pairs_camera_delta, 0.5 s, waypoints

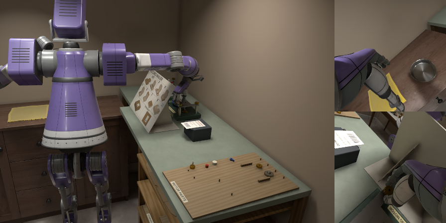R 79 -48 1687, -4 92 40, -75 24 -62, 21, tips 14 29 124, 24 66 126, 6 65 125, -10 40 65. L -692 -237 1697, -4 92 39, 18 39 -90, 96, tips 15 12 123, 21 -106 124, 4 -106 125, -13 -107 122. Base. Camera 725, 4 -92 -39

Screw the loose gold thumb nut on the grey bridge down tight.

R: position x=+2 y=+0 z=-2 rotation rx=-2.6 ry=+57.1 rz=+24.7 grip=-18 thumb thumb_x=+3 thumb_y=+16 thumb_z=-5 index index_x=-1 index_y=-9 index_z=-3 middle middle_x=+0 middle_y=-8 middle_z=-3 ring ring_x=+0 ring_y=+0 ring_z=-6 | L: position x=+0 y=+0 z=+0
